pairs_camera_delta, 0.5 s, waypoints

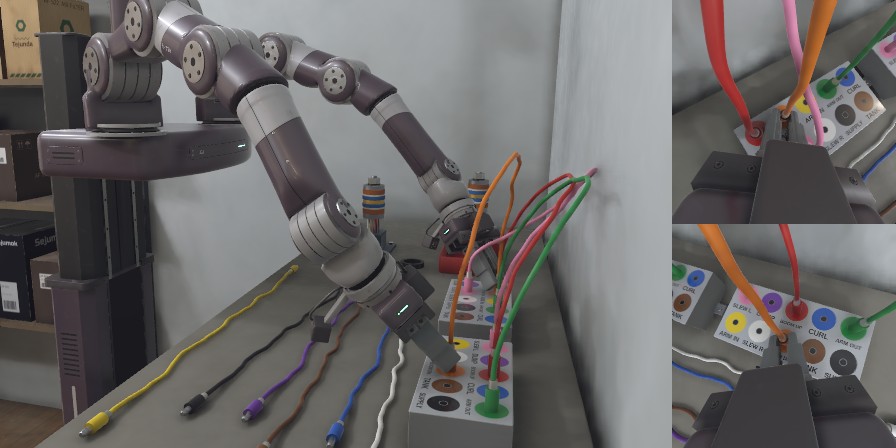R 132 162 748, 64 70 30, 24 18 -95, 13. L 278 99 1061, 36 84 -40, -84 11 -53, 12. Base. Camera 1257, 0 -98 -20

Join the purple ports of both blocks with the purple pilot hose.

R: position x=+0 y=-4 z=-2 rotation rx=+0.1 ry=+0.2 rz=-0.9 grip=+15 | L: position x=-1 y=-4 z=+0 rotation rx=-0.4 ry=+0.0 rz=+0.1 grip=+10 | base forward=+0 left=+0 turn_left=+0.0
